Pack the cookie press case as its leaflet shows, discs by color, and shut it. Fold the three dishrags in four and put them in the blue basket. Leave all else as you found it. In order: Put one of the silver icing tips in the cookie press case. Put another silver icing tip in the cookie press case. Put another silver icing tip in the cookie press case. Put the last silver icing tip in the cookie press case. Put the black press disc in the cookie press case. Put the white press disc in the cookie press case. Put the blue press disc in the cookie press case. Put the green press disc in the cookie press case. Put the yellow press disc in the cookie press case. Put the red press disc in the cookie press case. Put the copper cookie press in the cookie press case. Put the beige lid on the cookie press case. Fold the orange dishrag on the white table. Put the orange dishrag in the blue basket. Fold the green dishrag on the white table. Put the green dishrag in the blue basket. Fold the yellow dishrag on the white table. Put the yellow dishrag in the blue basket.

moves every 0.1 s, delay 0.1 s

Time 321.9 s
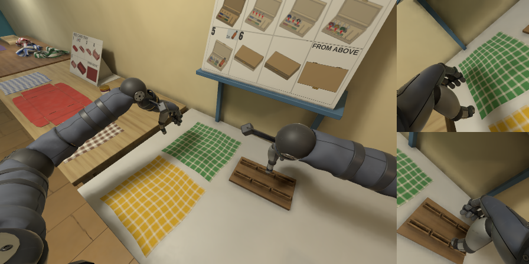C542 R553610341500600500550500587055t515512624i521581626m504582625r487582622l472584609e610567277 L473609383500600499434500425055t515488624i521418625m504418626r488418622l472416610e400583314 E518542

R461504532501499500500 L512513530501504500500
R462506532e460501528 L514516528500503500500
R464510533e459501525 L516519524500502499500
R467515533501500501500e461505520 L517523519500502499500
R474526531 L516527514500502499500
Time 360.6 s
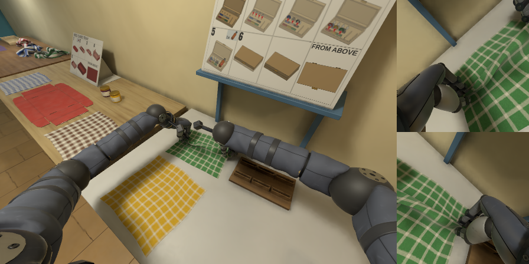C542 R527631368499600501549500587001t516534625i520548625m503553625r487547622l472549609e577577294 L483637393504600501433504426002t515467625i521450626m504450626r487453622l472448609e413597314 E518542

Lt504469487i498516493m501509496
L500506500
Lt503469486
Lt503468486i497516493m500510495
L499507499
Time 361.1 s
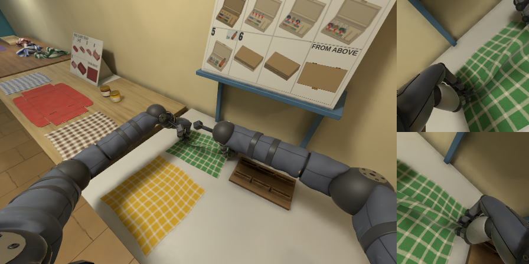C542 R527631368499600501549500587001t516534625i520548625m503553625r487547622l472549609e577577294 L483637393504600501433504426000t515465625i521451625m504450626r487453622l473451609e414597315 E518542

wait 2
Li500517492
hold
R500500501 L498505501
R500498501 L499502501
R500495501 L499498502
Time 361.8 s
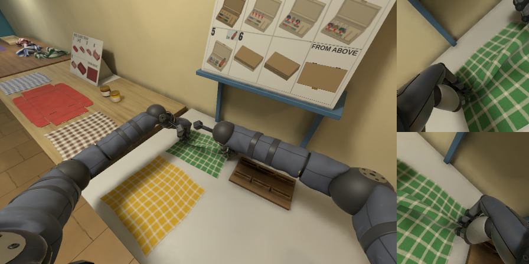C542 R527631368499600501549500587001t516534625i520548625m503553625r487547622l472549609e577576294 L483637393504600501433503426000t515465625i521450626m502450625r487453622l473451609e414597314 E518542

R500493500 L500492503499500500500
R499491499 L500485503499501500500
R499489499 L501481503
R500489500 L501481504
R500491500 L501484504499500501500
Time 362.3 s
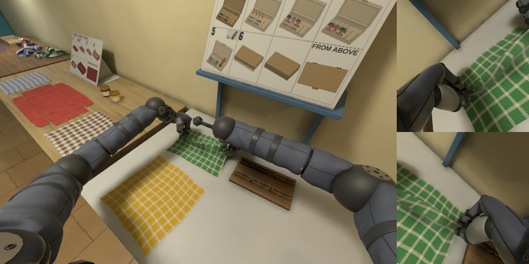C542 R526626368498600501549500587001t516534625i520548625m503553625r487547622l472549609e578574294 L483629394504600500432502426000t515464625i521450625m501450626r487453622l473451609e415594317 E518542

R499493500 L500487503
R499494500 L500491502500501500500
R500496500 L500493501
hold
hold
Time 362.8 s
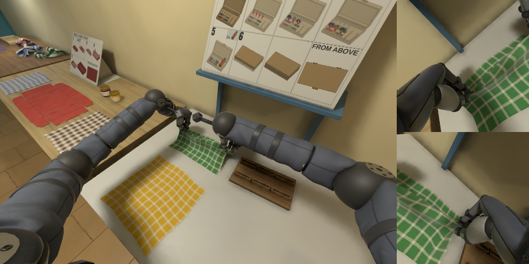C542 R526623368499600501549500587001t516534625i520548625m504553625r487547622l472549609e578573294 L483625395503600499432502427000t515464625i521450625m501450626r487453622l473451609e415592318 E518542

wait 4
L499501500
hold
L500500500
hold
hold
R500497500 L500497500
R500494500501499500500 L501493501
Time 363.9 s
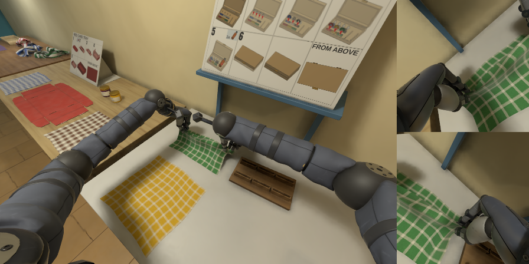C542 R526623368499600501549500587001t516534625i520548625m504553625r487547622l472549609e578573294 L483625395503600499432502427000t515464625i521450625m501450626r487453622l473451609e415592318 E518542

R500490500 L501489502501500500500
R501488500501499499500 L502486502
R501485501502498498500 L502483503502499500500
R501483501502498498500 L503481504
R501482502502498499500e502489502 L503480505502500499500
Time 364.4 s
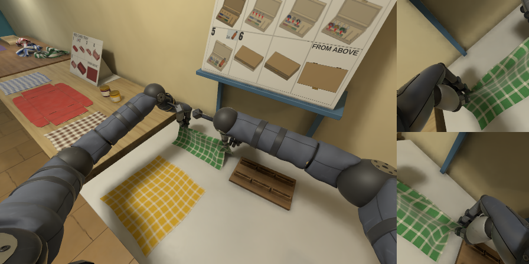C542 R527617369500600504547497588001t516534625i520548625m504553625r487547622l472549609e579570295 L484618397503600501432503426000t515464625i521450625m501450626r487453622l473451609e416589320 E518542

R502483503502499499500e502487502 L504480507502501499500
R503483503502501498500 L504482507502502499500
R503483504502502498500 L505482508503502499500
R502485504502502499500 L504485508502502499500
R502488504502502499500 L504487508502502498500
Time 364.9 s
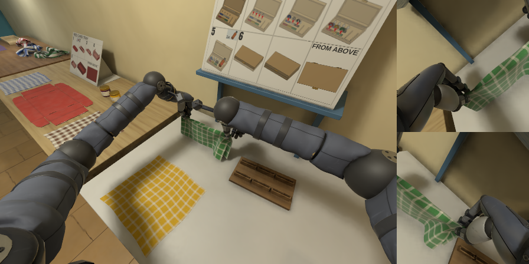C542 R528608370503600507547492588001t516534625i520548625m504553625r487547622l472549609e580565296 L486608400505600505431507428000t515464625i521450625m501450626r487453622l473451609e419586323 E518542

R503491503 L503491506
R502494502501501499500 L502493504501501499500
hold
hold
hold
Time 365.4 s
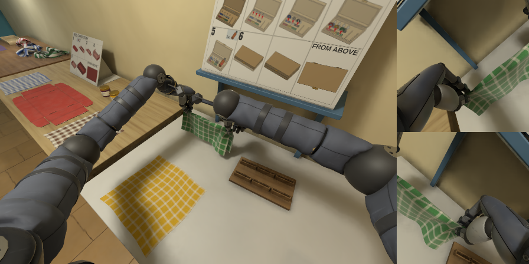C542 R529604372505599510549489587001t516534625i520548625m504553625r487547622l472549609e579563296 L488604403508599507429510430000t515464625i521450625m501450626r487453622l473451609e421584325 E518542

hold
hold
hold
hold
hold
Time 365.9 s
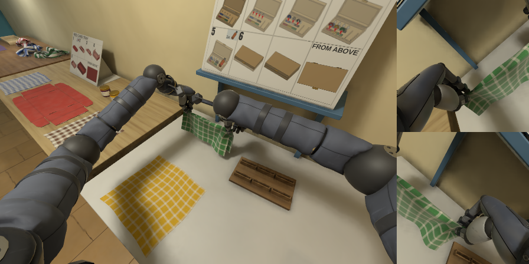C542 R529604372505599510549489587001t516534625i520548625m504553625r487547622l472549609e579563296 L488604403508599507429510430000t514463625i522450625m501450626r487453622l473451609e421584324 E518542

hold
hold
L500499500
hold
hold
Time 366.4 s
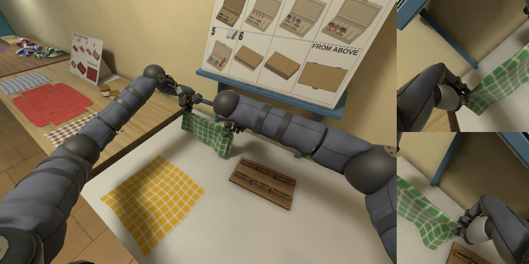C542 R529604372505599510549489587001t516534625i520548625m504553625r487547622l472549609e579563296 L488604403508599507429510430000t514463625i522450625m501450626r487453622l473451609e421584325 E518542

L500500500
hold
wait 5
R499502498501500499500 L499502499502500499500
R498505497503500498500 L497505497503500498500
R497508495505500496500 L495508495504500497500
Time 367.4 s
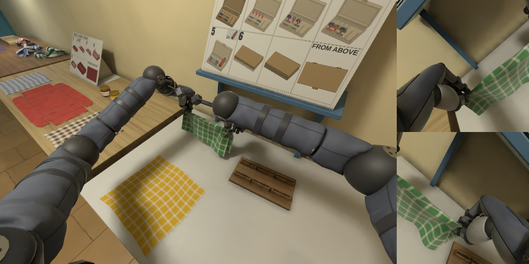C542 R528605371506599512549487586001t516534625i520548625m504553625r487547622l472549609e579563296 L487605403509599509429513430000t514463624i522450625m501450626r487453622l473451609e419585323 E518542

R495510493505500495500 L495510494506500495500
R493511491506500495500 L493512491507500495500
R492512489507500495500 L491512489507500495500
R491513487506500496500 L490512488506500495500
R490512487505500496500 L490512487505500496500
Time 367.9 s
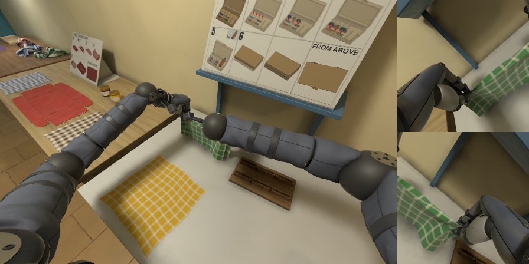C542 R525611367515596523547473584000t516535625i520549625m504551624r487547622l472549609e577568296 L484611398518596521431527433000t514463624i522450626m501450626r487453622l473451609e409593314 E518542

R490511487504500496500e494503501 L490511487504500497500
R490511486504500497500 L490510487504500497500
R491510487504500497500 L490511487504500497500
R491511487503500497500 L490512487503500497500
R491511488502500498500 L491511488502500498500
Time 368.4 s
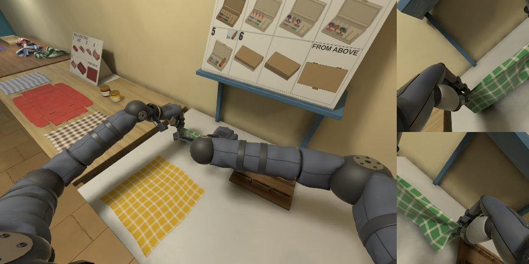C542 R520617360521593530545463581000t516535625i520549625m504551624r487547622l472549609e573571296 L479617391523593528433536435000t514463624i522450626m501450626r487453622l473451609e399596304 E518542

R491511488501500499500 L491511488501500499500
R491512488501500499500e493514498 L491512489501500499500
R491512488e494519496 L491512489501501499500
R491512488501500500500e494524494 L491512488501501499500
R492512488501500499500e494525493 L491512488e487496488
